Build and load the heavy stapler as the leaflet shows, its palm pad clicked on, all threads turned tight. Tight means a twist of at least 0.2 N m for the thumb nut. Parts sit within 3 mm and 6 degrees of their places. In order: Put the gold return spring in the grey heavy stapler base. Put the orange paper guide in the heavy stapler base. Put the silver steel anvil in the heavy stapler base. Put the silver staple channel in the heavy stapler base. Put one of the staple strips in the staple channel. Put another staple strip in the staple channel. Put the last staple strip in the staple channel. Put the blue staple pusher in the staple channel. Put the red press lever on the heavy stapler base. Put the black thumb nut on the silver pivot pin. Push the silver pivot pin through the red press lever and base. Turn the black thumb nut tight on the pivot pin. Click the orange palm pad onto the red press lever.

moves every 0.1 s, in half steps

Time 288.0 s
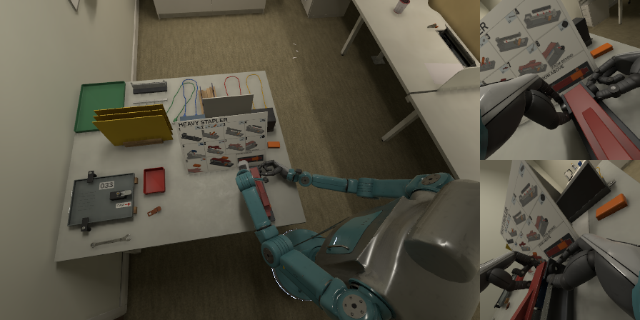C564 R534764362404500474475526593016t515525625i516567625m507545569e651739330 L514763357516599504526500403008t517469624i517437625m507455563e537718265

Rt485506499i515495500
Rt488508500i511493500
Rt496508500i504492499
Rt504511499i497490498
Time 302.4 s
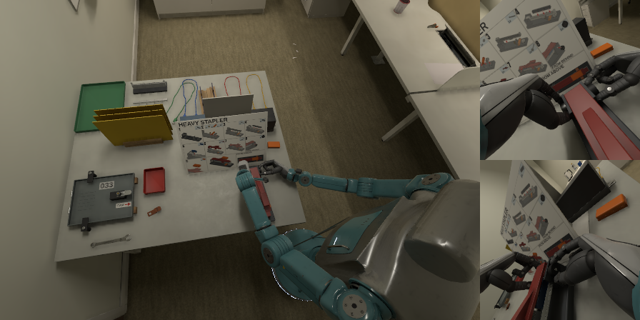C564 R534764363403500474475526593003t503534624i528558625m506545569e651739330 L514763357516599504526500403008t517469624i517437625m507455563e537718265

Rt511507498i493492496
Rt512508497i493492496
Rt513509497i493491496
Rt513511497i495490497
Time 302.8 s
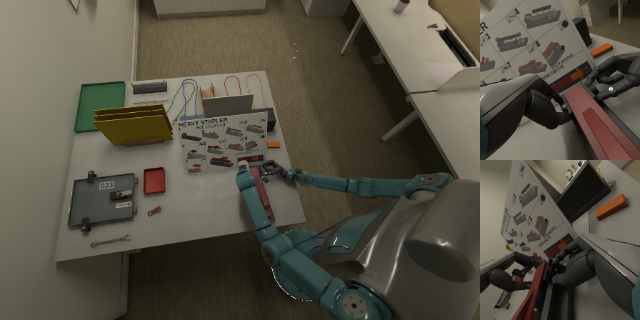C564 R534764363403500474475526593009t507530624i522561625m506545569e651739331 L514763357516599504526500403008t517469624i517437625m507455563e537718265

Rt512512497i495490497
hold
Rt505500500i497501500
Rt503497499i499504500
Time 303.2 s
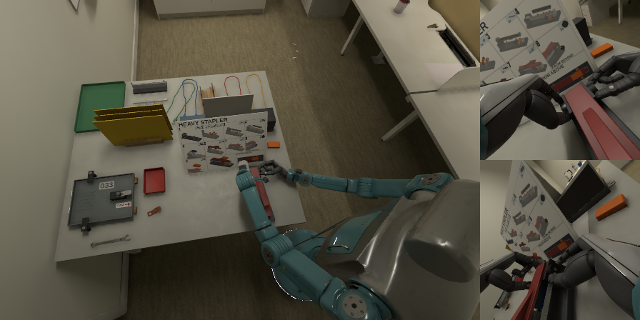C564 R534764363403500474475526593011t515528625i515563626m507545569e651739330 L514763357516599504526499403008t517469624i517437625m507455563e537718265

Rt502497499i499505500
Rt497498499i503504500
Rt490501500i510501500
Rt485505500i514497500
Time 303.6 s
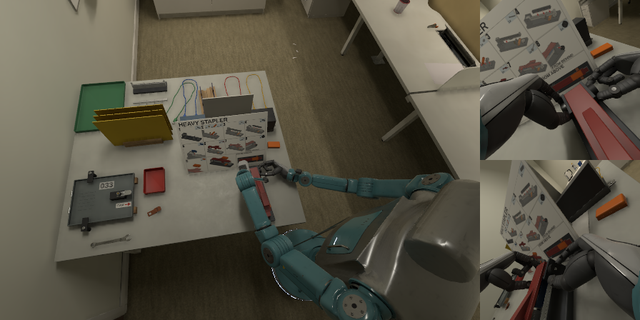C564 R534764363404500474475526593016t512525624i519566625m507545569e651739330 L514763357516599504526500403008t517469624i517437625m507455563e537718265

Rt486508500i513494500
Rt494509500i506493500
Rt503511500i499491499
Rt509512499i494488497
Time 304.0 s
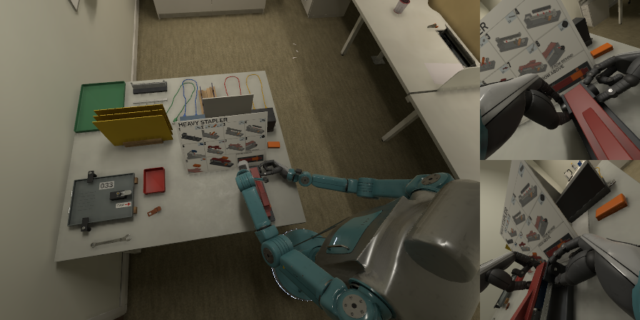C564 R534764363403500474475526593003t501534624i530559625m506545569e651739330 L514763357516599504526500403008t517469624i517437625m507455563e537718265

Rt511508499
Ri494491497
Ri494491497
Rt511507498i493491496
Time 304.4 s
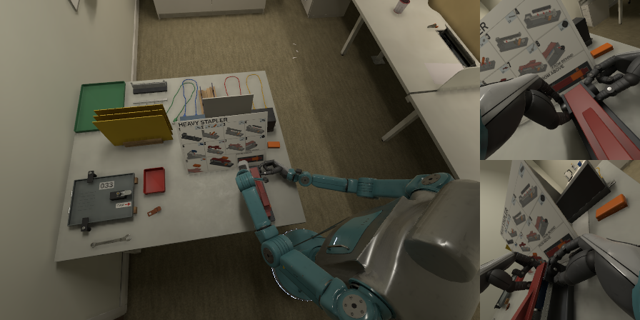C564 R534764363403500474475526593003t503534625i528559626m506545569e651739330 L514763357516599504526500403008t517469624i517437625m507455563e537718265

Rt512508498i493491496
Rt513509497i493491496
Rt512510497i494490496
Rt512511496i495489496
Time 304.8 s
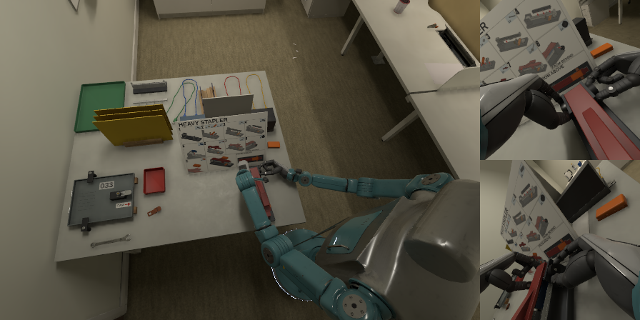C564 R534764363403500474475526593009t510530625i520562626m506545569e651739331 L514763357516599504526500403008t517469624i517437625m507455563e537718265

hold
Rt505500499i497501500
Rt503498500i498503500
Rt503497500i499505500
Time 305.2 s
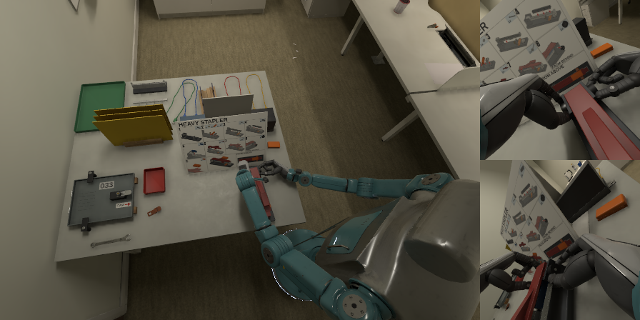C564 R534764363403500474475526593013t515527624i516563625m506545569e651739330 L514763357516599504526500403008t517469624i517437625m507455563e537718265

Rt499498500i501504500
R497500499t492499500i507502500
Rt486503500i513499501
Rt485507499i514495500
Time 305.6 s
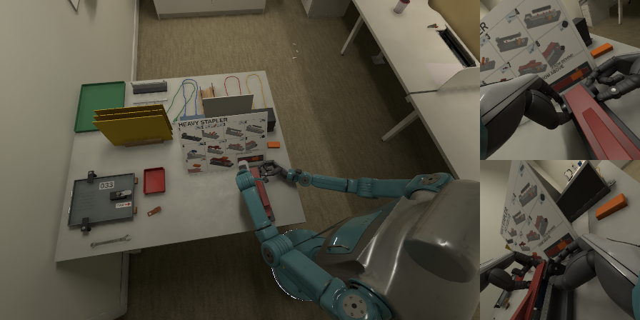C564 R534764362403500474475526593016t512525625i519566625m506545569e651739330 L514763357516599504526500403008t517469624i517437625m507455563e537718265

Rt491508500i509493500
Rt499510500i501492499
Rt507511499i495489498
Rt509512499i493488497
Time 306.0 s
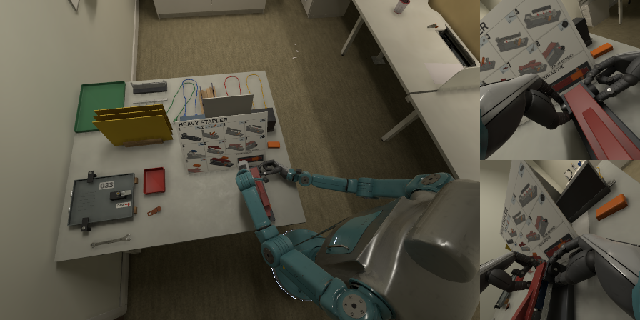C564 R534764363403500474475526593001t502535624i529558625m506545569e651739330 L514763357516599504526500403008t517469624i517437625m507455563e537718265

Rt510507499i494491497
Rt510506499i495492497
Rt511506499i495492497
Rt511507498i494492497
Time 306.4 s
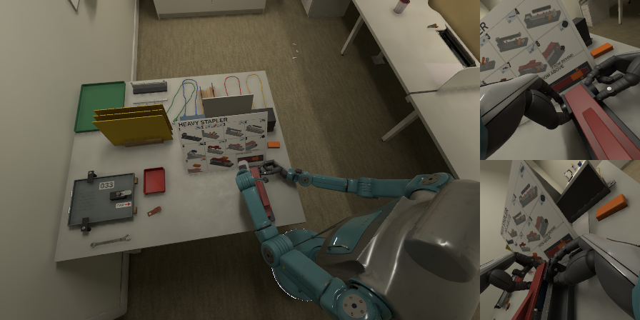C564 R534764363403500474475526593004t504533625i526558626m506545569e651739331 L514763357516599504526500403008t517469624i517437625m507455563e537718265

Rt512508497i493492496
Rt513509497i494492496
Rt513511496i495491496
Ri496490497
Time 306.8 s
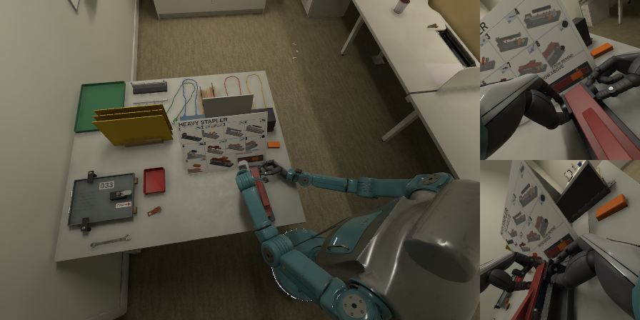C564 R534764363403500474475526593009t510529624i519562625m506545569e651739331 L514763357516599504526500403008t517469624i517437625m507455563e537718265

hold
Rt505499500i498502500
Rt504496500i499505500
Rt502496500i499505500
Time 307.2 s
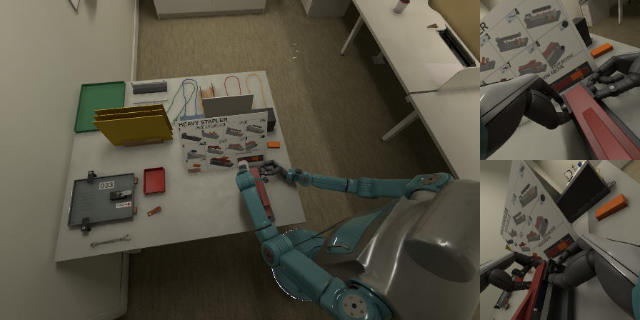C564 R534764363403500474475526593013t516527625i516564625m507545569e651739330 L514763357516599504526500403008t517469624i517437625m507455563e537718265

Rt495498500i504504500
Rt488502500i511501501
Rt484506500i514497501
Rt488508500i512494500
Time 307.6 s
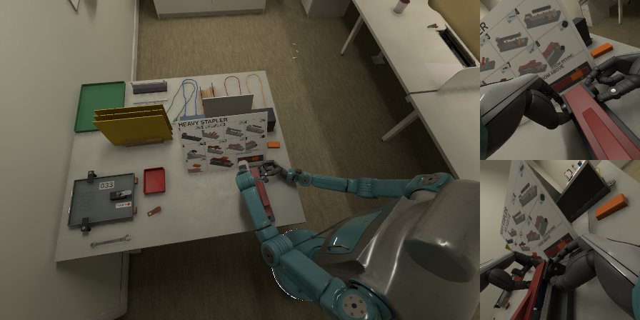C564 R534764363403500474475526593013t506527625i525565626m506545569e651739330 L514763357516599504526500403008t517469624i517437625m507455563e537718265

Rt496509499i505492499
Rt504511499i497490498
Rt509512498i493488497
Rt510507500i494491498
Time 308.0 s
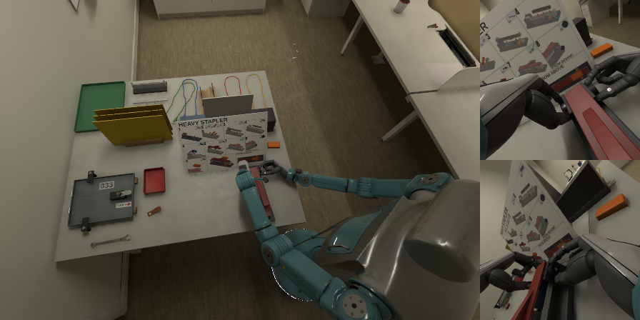C564 R534764363403500474475526593001t502535624i529557625m506545569e651739330 L514763357516599504526500403008t517469624i517437625m507455563e537718265

Ri495492497
Rt511506499i495492497
Rt511507498i494493496
Rt512507497i493492496
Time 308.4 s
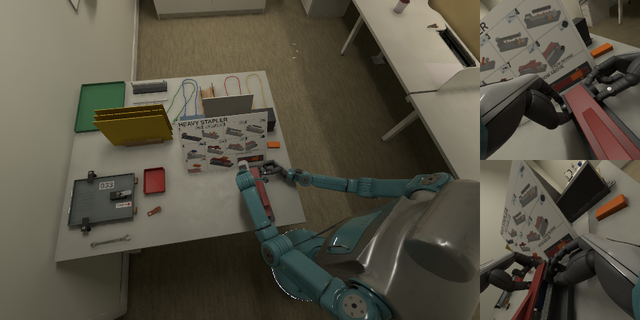C564 R534764363403500474475526593004t504533624i526559626m506545569e651739331 L514763357516599504526500403008t517469624i517437625m507455563e537718265

Rt512509497i493492496
Rt512510497i494491497
Rt512511497i496490497
hold
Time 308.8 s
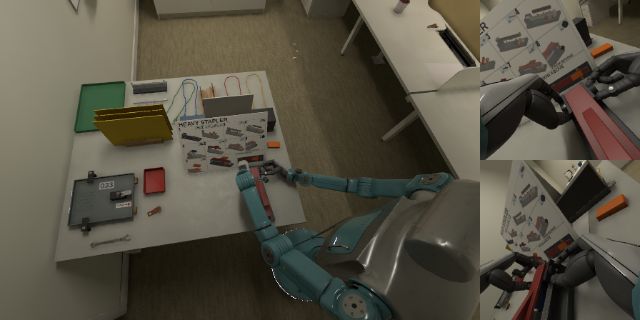C564 R534764363403500474475526593010t510529625i518562625m506545569e651739331 L514763357516599504526500403008t517469624i517437625m507455563e537718265

Rt506500500i497501500
Rt506497500i498504500
Rt504496500i498505500
Rt499497500i502504500
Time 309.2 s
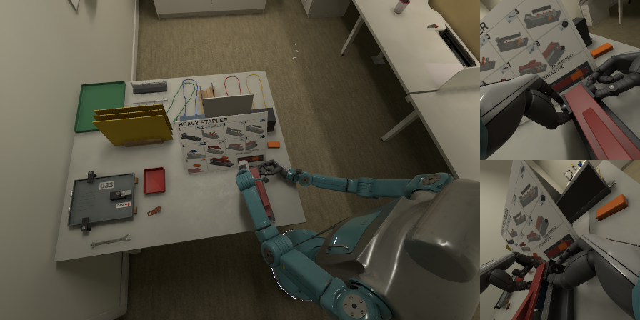C564 R534764363403500474475526593014t517526625i516564625m507545569e651739330 L514763357516599504526500403008t517469624i517437625m507455563e537718265

Rt491500499i508502500
Rt485504499i513498500
Rt485507499i513494500
Rt492508500i508493500
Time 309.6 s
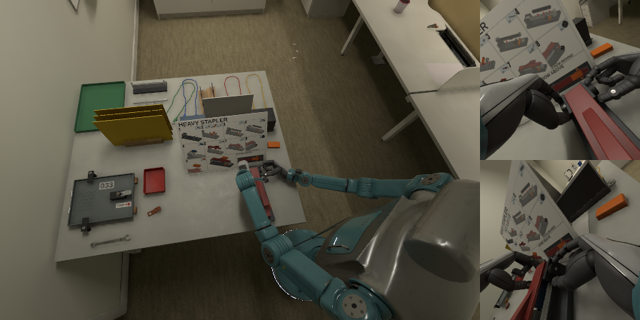C564 R534764363403500474475526593011t503528624i528563625m506545569e651739330 L514763357516599504526500403008t517469624i517437625m507455563e537718265

Rt501510500i500491499
Rt508512500i495489498
Rt509511499i493488497
Rt510506499i494492497
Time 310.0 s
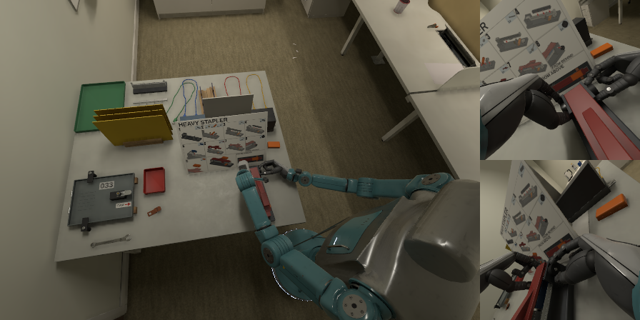C564 R534764363403500474475526593000t502535624i529557625m506545569e651739330 L514763357516599504526500403008t517469624i517437625m507455563e537718265

Rt510506499
Rt511506498i494493496
Rt512507498i494493496
Rt513507498i493492497
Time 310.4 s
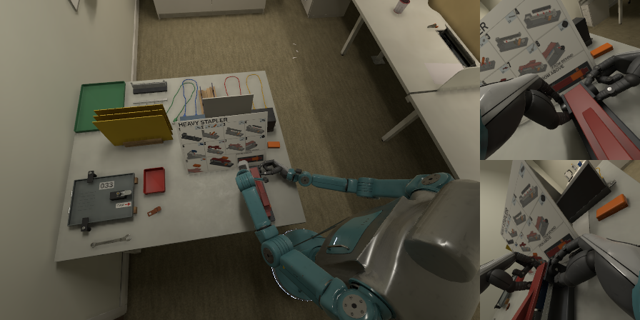C564 R533764363403500474475526593004t503534624i525559625m506545569e651739331 L514763357516599504526500403008t517469624i517437625m507455563e537718265

Rt514508498i494491497
Rt515509498i495491497
Ri496490497
Rt514511497
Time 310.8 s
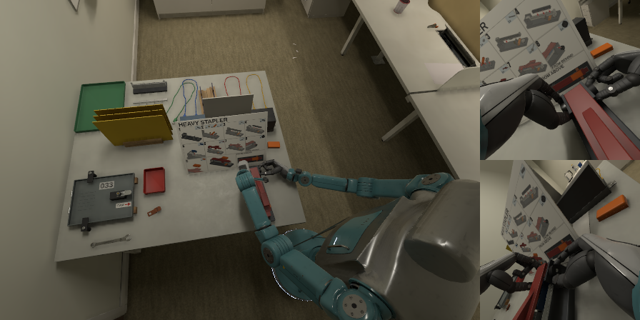C564 R533764363403500474475525593008t506530624i518561625m506545569e651739331 L514763357516599504526499403008t517469624i517437625m507455563e537718265

Rt510507498i498494498
Rt510500500i498502500
Rt510495500i498506500
Rt508496500
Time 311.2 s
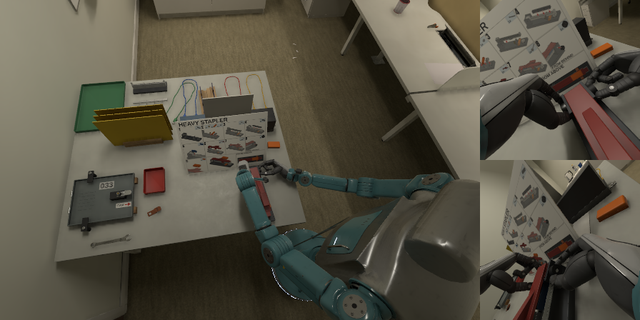C564 R534764363403500474475525593013t513527624i516564625m506545569e651739331 L514763357516599504526500403008t517469624i517437625m507455563e537718265

Rt503498500
hold
Rt499500500i500502500
Rt500501500i500501500
Rt499500500i500502500m500499503
Rt499500500m500499504
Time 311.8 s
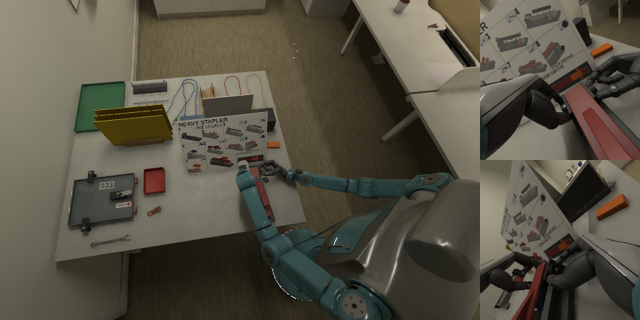C564 R534764363403500474475526593016t516525624i516566625m507544569e651739330 L514763357516599504526500403008t517469624i517437625m507455563e537718265

Rt499500500i499503501m500499504
Ri499504501m500500502
R500500500m500500502
Rt500505500
R500500500i500502500
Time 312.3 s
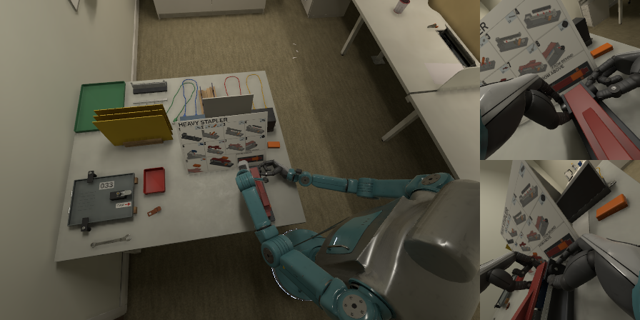C564 R534764363404500474475526593016t515525624i515568625m507544574e651739330 L514763357516599504526500403008t517469624i517437625m507455563e537718265

hold
Rt500501500i500499500
Rt500507498i501492498m500500498
Rt501515495i502484496m500500497
Rt502521493i503480494m500500497
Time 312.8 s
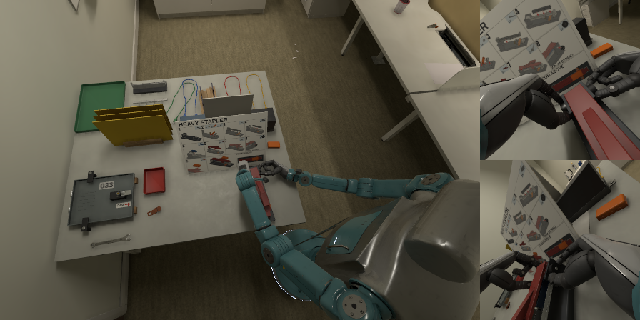C564 R534764362404500474475526593010t515530624i516565624m507544572e651739330 L514763357516599504526500403008t517469624i517437625m507455563e537718265

Rm500500497
Rt502520493i502481494m500500497
Rm500500497
Rm500500497
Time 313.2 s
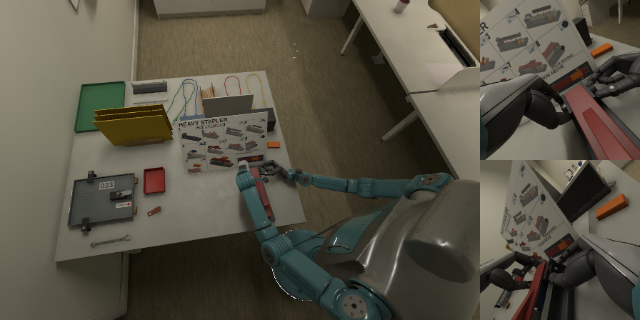C564 R534764362404500474475526593009t515530624i515565625m507544568e651739330 L514763357516599504526500403008t517469624i517437625m507455563e537718265

hold
Rm500500497
hold
Rm500500497
hold
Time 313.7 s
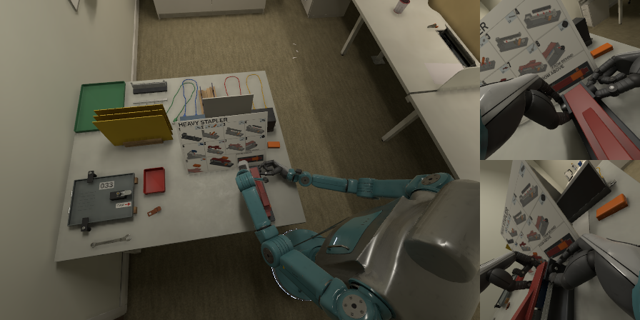C564 R534764362404500474475526593009t515530624i515565625m507544565e651739330 L514763357516599504526500403008t517469624i517437625m507455563e537718265

Re498502490
Rm500501499e495504485
Rt503514496i502488496m500501499
Rt502508498i501493498e497504488
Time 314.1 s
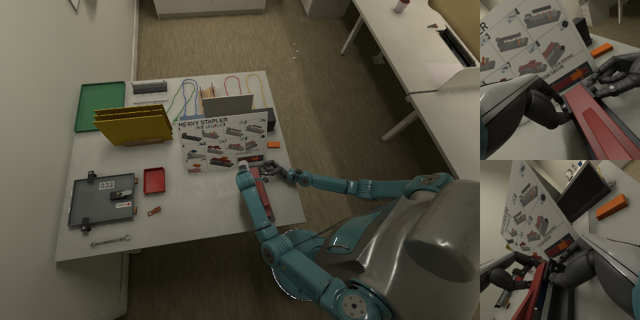C564 R534764362404500474475526593010t515530624i515565625m507544563e650739328 L514763357516599504526500403008t517469624i517437625m507455563e537718265

hold
hold
Re497500493
hold
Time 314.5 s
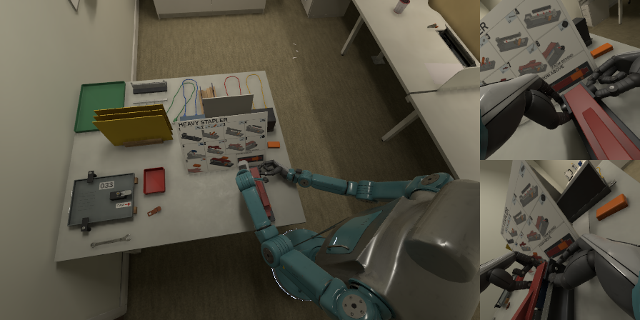C564 R534764362404500474475526593011t515529624i515565625m507545563e650740326 L514763357516599504526500403008t517469624i517437625m507455563e537718265

hold
hold
Re497502493
R500500500497500499500
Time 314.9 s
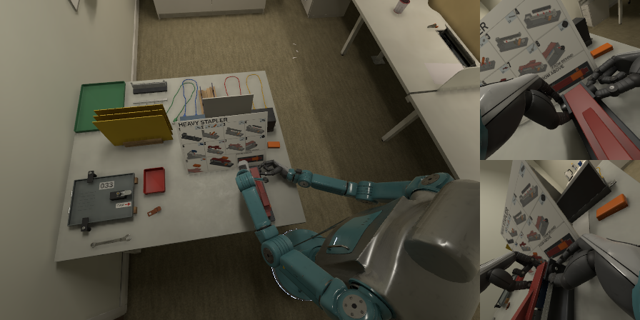C564 R534764362404500474475526593011t515529624i515565625m507545563e650740325 L514763357516599504526500403008t517469624i517437625m507455563e537718265

R501500502490500498500
R501500502485500496500
R501500502483500496500
R501500502483500496500
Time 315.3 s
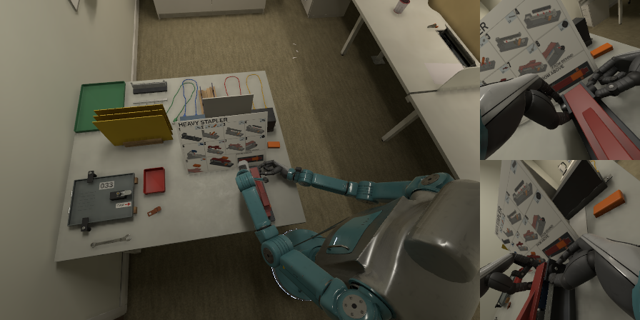C564 R534764362404500474475535590011t514529624i515565625m507545563e650740326 L514763357516599504526500403008t517469624i517437625m507455563e537718265

R501500502482500495500
R501500502484500494500t503512497i501491498
R501500502483500496500t504514496i502489497e505496517
R501502502483500496500t504516495i502487496
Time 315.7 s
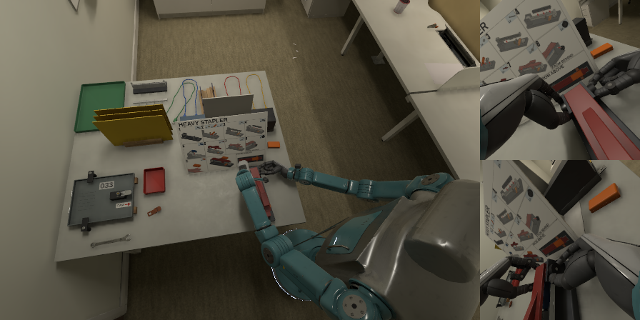C564 R534764362403500474477547585011t514529624i515564625m507545563e651739328 L514763357516599504526500403008t517469624i517437625m507455563e537718265

R501502502483500496500t505518495i503485496
R501500502482500495500t505520494i502484495
R501500502482500495500t505521493i502483494
R500500500485500496500t506522493
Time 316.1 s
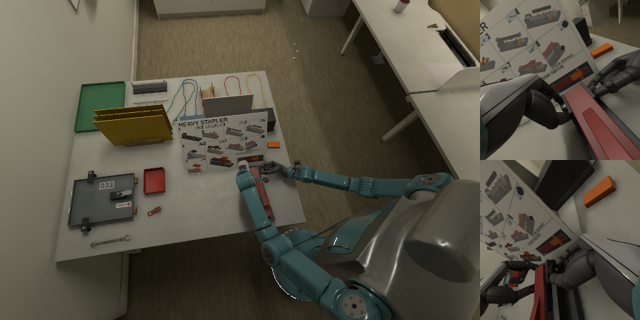C564 R534764363403500474479558579010t513529624i516563624m507545563e652739331 L514763357516599504526500403008t517469624i517437625m507455563e537718265

R500502500485500496500
R502502499482500495500
R502502499482498495500
R500500500482498495500
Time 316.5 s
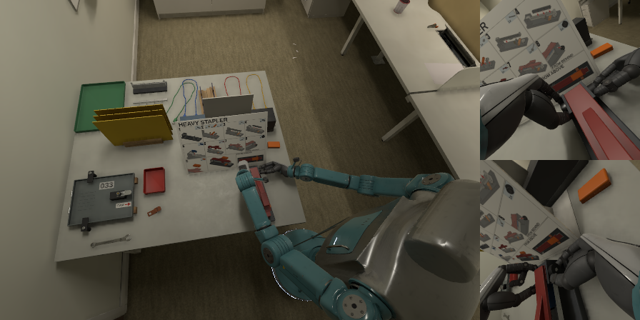C564 R534764363404500474481567571009t512530624i515563624m507545563e652738334 L514763357516599504526500403008t517469624i517437625m507455563e537718265

R500500500482500495500t509521493i503484495
R500502500485500496500
hold
R500500500
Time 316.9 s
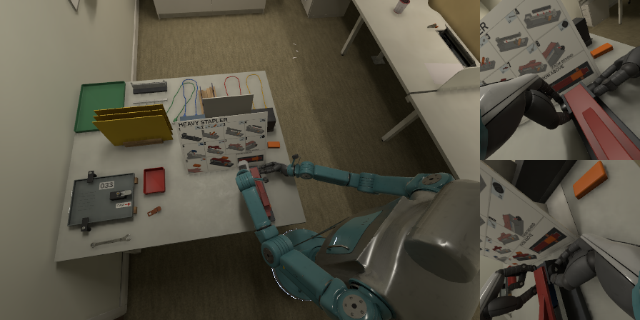C564 R534764363404500474482574565009t511530624i517562625m507545563e652737336 L514763357516599504526500403008t517469624i517437625m507455563e537718265

Rt511522493
hold
Rt507512497i500491497
Rt500501500i500499500
Rt500499500i500501500
Rt500499500i500501500
Rt501498500i500502500
Rt501498500i500502500
Rt502493500i499507500m500499504
Rt503495500i499509500m500499506
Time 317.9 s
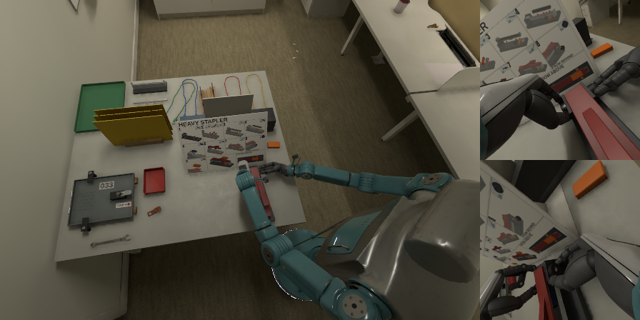C564 R534764362404500474482574564015t511525624i517567625m507544564e652737336 L514763357516599504526500403008t517469624i517437625m507455563e537718265

Rt503496500i498509500m500500506
Ri498507500m499500506
Rm499500505 Lt503477492
Ri499503501m500500504
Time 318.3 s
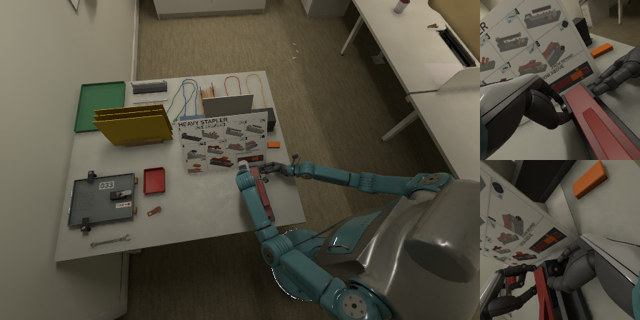C564 R534764362404500474482574564023t514522624i515576625m506544572e652737336 L514763357516599504526500403008t517469624i517437625m507455563e537718265

Rt501500500i499501501
hold
Ri500499500m500500501
R500500500503500501500
R502500499508500503500i500498500
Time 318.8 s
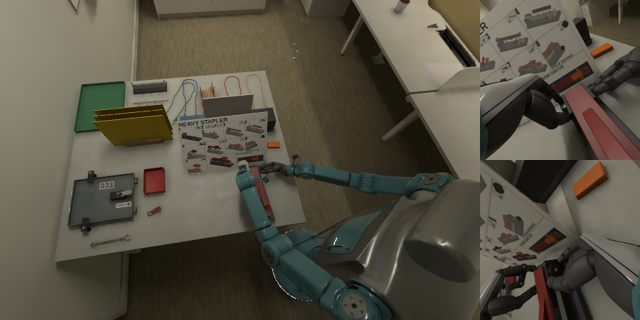C564 R534764363404500474482573566023t515522624i514576625m507544574e652737336 L514763357516599504526500403008t517470624i517437625m507455563e537718265

R503500501518500505500i500498500
R503500501527500508500i500497500
R501500502534500509500i501497500
R501500502535502511500
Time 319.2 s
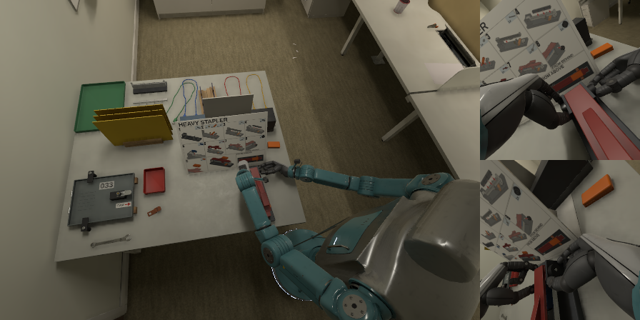C564 R534764363404500474478557580022t515522624i515573626m507544574e652738332 L514763357516599504526500403008t517470624i517437625m507455563e537718265

R500500500535502511500
R502500499534500509500
R502500499534500507500
R502502499530502509500
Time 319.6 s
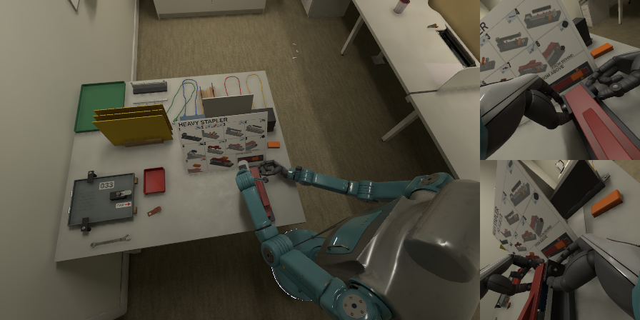C564 R534764363403500474476533591022t515522624i515572626m506544574e651740326 L514763357516599504526500403008t517470624i517437625m507455563e537718265

R499500498523500508500
R500500500
hold
hold
Rt500504501i500494500
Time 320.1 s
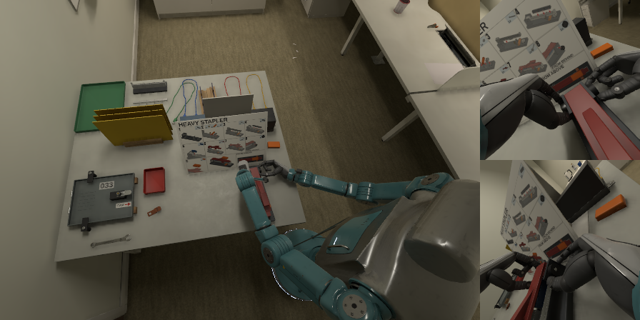C564 R534764363403500474475526593022t515522624i515572626m506544574e650740325 L514763357516599504526500403008t517470624i517437625m507455563e537718265

hold
Rt500504500i500494500
Rt500506500i500494500
Rt500506500i500494500
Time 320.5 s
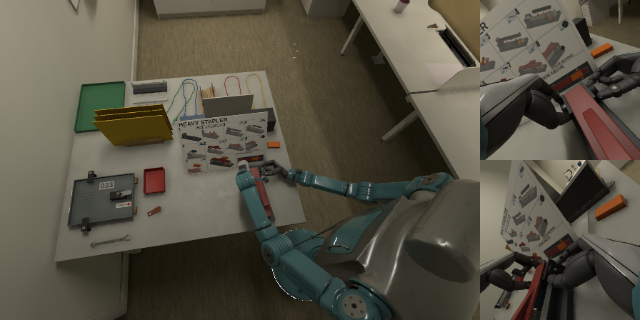C564 R534764363403500474475526593014t515526625i515566626m506544574e650740325 L514763357516599504526500403008t517470624i517437625m507455563e537718265

Rt500505500i500499500
Rt501506498i501492497m500500499
Rt501514495i502483494m500500497
Rt502522492i504476491
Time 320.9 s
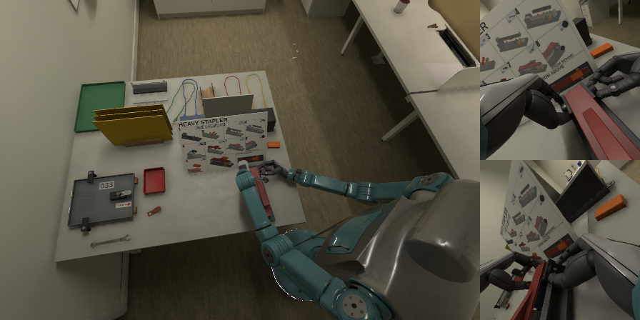C564 R534764363403500474475526593011t515529624i515564625m507544573e650740325 L514763357516599504526500403008t517470624i517438625m507455563e537718265

Rm500500497
Rt502515496i503483495m500500497
Rt501508498i501489497m500500497
Rm500500497
Rm500500497
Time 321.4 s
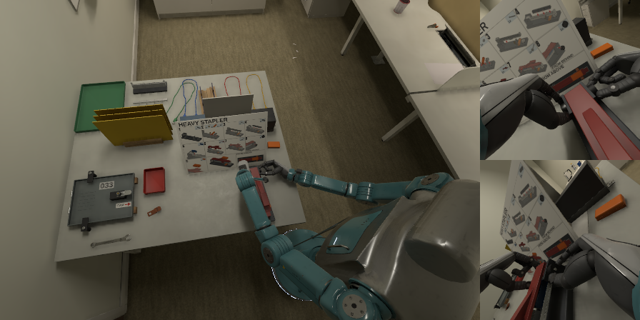C564 R534764363403500474475526593011t515529624i515564625m507544568e650740325 L514763357516599504526500403008t517470624i517438625m507455563e537718265

Rm500500497
Ri502489497m500500497
hold
Rm500500497
